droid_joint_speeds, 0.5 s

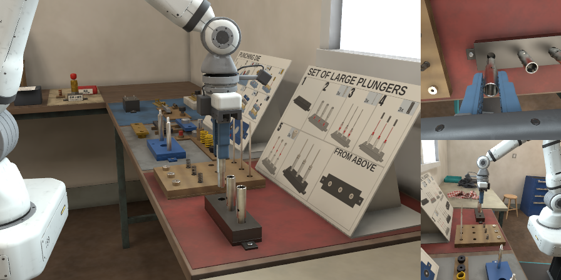R joints 1 15 113 0 52 -12, 516 -7 127, 0 0 -100, 18 -98 0, 17. Torso joints 363. Camera 403 -899 392, 10 96 -26, 99 -11 -2

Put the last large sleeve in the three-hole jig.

[0.00, 0.10, 0.07, 0.00, -0.17, 0.00, 1.00, 0.000]
